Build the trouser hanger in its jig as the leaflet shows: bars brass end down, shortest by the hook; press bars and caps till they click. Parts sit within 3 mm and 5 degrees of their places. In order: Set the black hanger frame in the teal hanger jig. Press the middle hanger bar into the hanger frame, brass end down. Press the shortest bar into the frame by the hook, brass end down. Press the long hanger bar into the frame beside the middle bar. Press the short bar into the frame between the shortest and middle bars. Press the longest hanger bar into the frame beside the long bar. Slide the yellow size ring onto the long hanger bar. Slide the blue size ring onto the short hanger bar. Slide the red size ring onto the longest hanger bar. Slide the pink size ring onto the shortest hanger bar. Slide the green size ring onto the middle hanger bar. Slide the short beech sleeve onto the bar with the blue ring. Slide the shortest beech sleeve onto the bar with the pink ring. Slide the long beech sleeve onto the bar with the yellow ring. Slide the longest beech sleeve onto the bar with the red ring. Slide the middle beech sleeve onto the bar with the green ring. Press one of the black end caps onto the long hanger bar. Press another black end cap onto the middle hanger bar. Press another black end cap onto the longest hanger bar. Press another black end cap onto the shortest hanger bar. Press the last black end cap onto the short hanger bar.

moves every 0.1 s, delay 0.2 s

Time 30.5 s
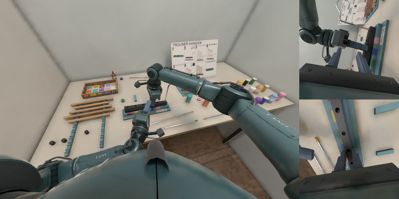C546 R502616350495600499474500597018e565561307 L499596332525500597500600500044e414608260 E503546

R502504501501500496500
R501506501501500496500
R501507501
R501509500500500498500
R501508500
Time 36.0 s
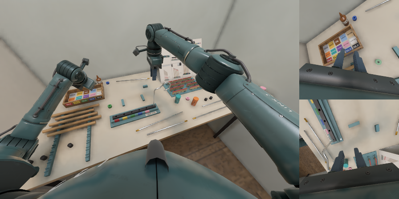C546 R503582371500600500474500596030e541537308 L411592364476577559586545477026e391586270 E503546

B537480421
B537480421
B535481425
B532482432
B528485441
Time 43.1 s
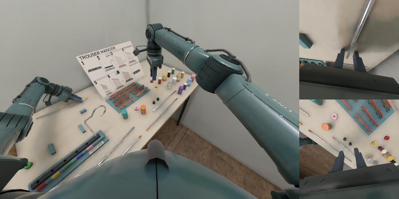C546 R503582371500600500474500596030e544538309 L378626369540586533437500577025e391571285 E503546

L500501500
hold
hold
hold
L501498500500500500500
L501483500501502502500
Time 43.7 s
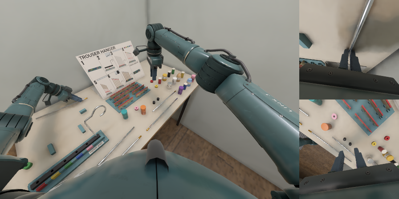C546 R503582371500600500474500596030e544537309 L378626369539586532437500577007e391571285 E503546

L502467499501504504500
L506458497503507508500
L511459496504509511500
L515460494504511513500
L516460494504512513500
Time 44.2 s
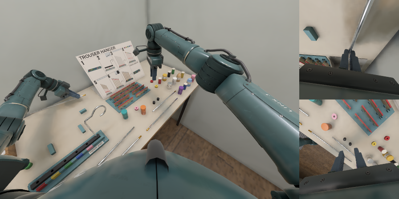C546 R503582371500600500474500596030e544537309 L379617368537587532440497580007e388571281 E503546

L518462494504512513500
L521465493505512513500
L527473491505512513500e492493493
L533483489504512513500e494496493
L536499489504511512500
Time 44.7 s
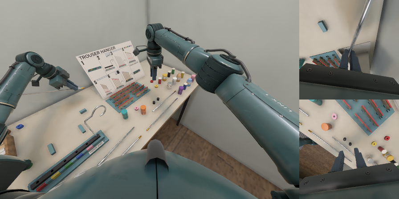C546 R503582371500600500474500596030e544537309 L388597365522592533460478589007e382568275 E503546

L536512489504511513500
L533521490504512513500
L528522492504511511500
L516515495503506507500
L506506498501502502500
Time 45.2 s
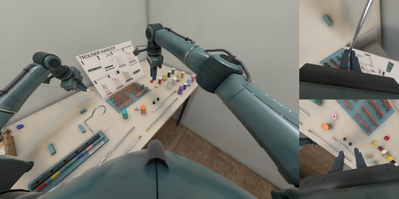C546 R503582371500600500474500596030e544537309 L407596359505593537489463592007e381569271 E503546

hold
hold
B499500501
B497501507
B493502519
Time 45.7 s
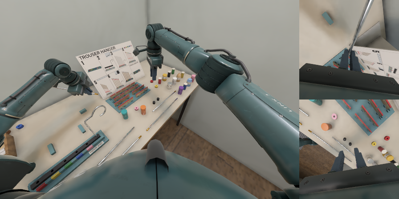C546 R503582371500600500474500596030e544537309 L411600358503592539496461592007e381571270 E503546

B488503533
B482504547
B478505558
B474505567
B471505574
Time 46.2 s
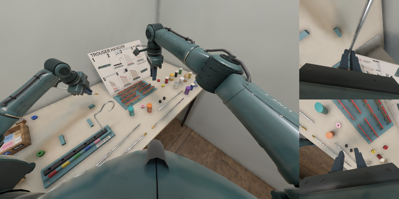C546 R503582371500600500474500596030e544537309 L411600358502592539496461592007e381571270 E503546

B470505577
L500499499500500501500 B470506577
L500500500 B471506576
B473505573
B476504565
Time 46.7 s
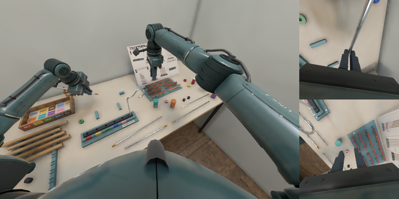C546 R503582371500600500474500596030e544537309 L411600358502592539496461592007e381571270 E503546

B479504555
B483504544
B488503531
B494501518
hold
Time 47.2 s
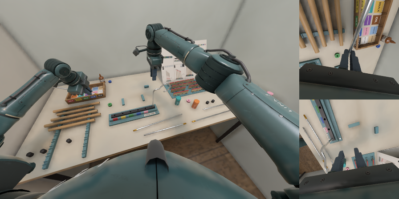C546 R503582371500600500474500596030e544537309 L411600358502592539496461592007e381571271 E503546

hold
hold
hold
hold
hold
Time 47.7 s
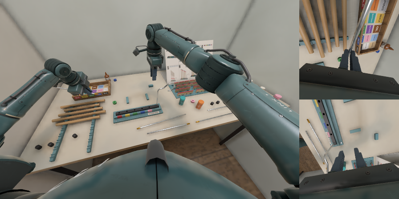C546 R503582371500600500474500596030e544537309 L411600358502592539496461592007e381571271 E503546

L512500497503506504500
L523500494507512509500
L529500492508515511500
L529499493508515511500
L529500493508514511500
L530500493507514512500
